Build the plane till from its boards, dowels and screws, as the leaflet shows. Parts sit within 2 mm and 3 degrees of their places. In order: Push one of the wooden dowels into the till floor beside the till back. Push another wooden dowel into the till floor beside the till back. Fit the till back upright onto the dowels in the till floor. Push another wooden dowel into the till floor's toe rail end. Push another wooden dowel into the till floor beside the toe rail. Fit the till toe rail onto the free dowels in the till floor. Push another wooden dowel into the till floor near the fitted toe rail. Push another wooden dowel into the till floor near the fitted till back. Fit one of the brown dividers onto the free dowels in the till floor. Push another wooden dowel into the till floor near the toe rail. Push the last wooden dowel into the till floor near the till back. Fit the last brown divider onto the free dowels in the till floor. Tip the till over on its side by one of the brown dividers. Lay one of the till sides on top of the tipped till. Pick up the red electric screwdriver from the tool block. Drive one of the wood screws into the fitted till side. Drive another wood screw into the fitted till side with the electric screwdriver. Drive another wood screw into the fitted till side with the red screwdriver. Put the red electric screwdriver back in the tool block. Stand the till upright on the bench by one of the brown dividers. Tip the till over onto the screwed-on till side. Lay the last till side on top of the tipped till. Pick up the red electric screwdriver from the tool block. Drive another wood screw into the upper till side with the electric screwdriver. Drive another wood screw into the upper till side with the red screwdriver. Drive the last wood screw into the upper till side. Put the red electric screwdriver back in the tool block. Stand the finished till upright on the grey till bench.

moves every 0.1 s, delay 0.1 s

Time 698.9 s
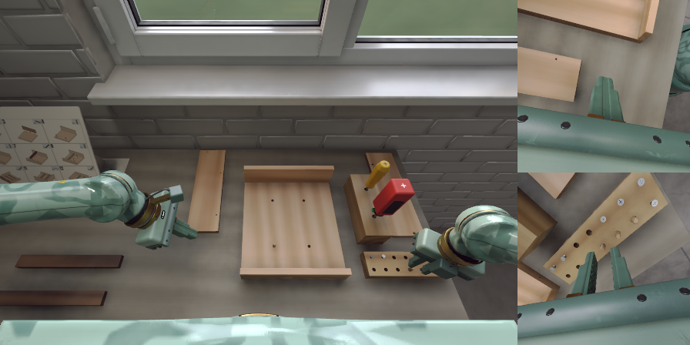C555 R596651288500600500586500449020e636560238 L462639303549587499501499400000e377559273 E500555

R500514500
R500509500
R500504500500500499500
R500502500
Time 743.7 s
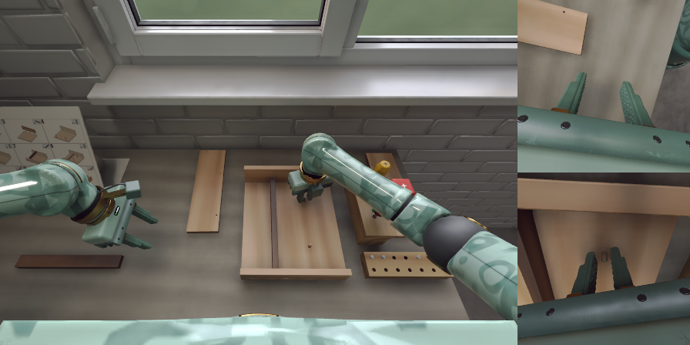C555 R534657338500600501596500526020e582594282 L433634300532595499501499400048e367550256 E500555

R500488500 L437525493500501513500
R500493500 L437525493500501513500
L437524492500500513500
L439524492500500513500
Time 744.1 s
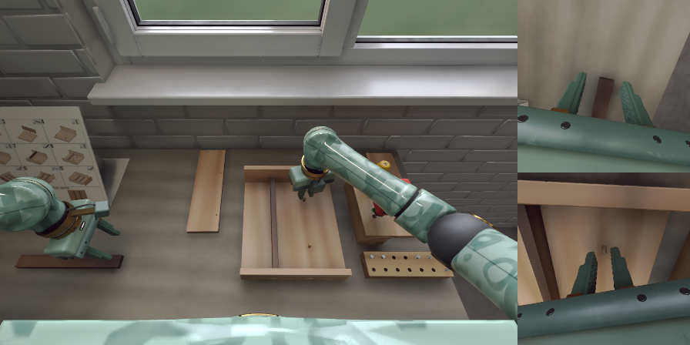C555 R534654338500600501596500526020e582593283 L410644297517599499500499400048e365548250 E500555

L444522493500500512500
L455517495500500510500
L469511496500500507500
L485505498500500504500
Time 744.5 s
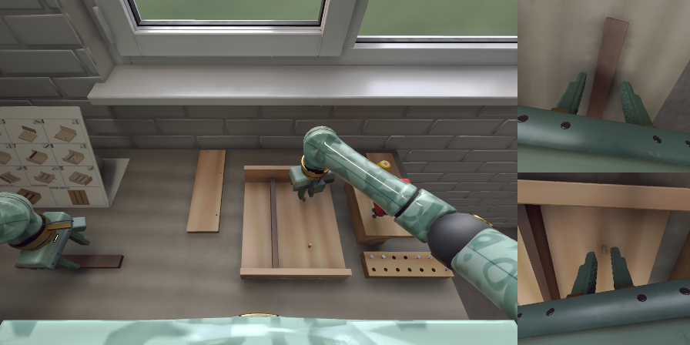C555 R534654338500600500596500526020e583593283 L388652294502600498501498400048e365548246 E500555

L495501499
hold
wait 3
L501500500
hold
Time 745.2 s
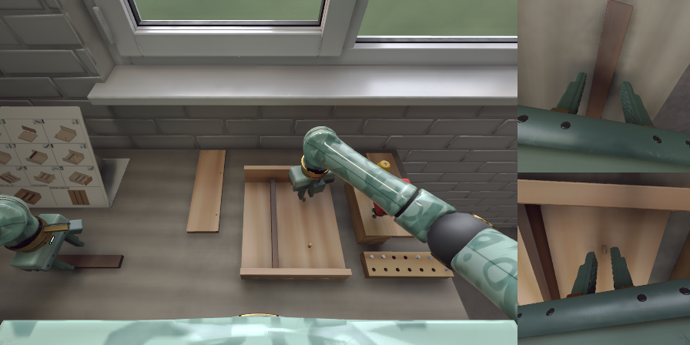C555 R534654338500600500596500526020e582593283 L386653294500600498501498400048e365548246 E500555

hold
hold
L500504500
L500510500
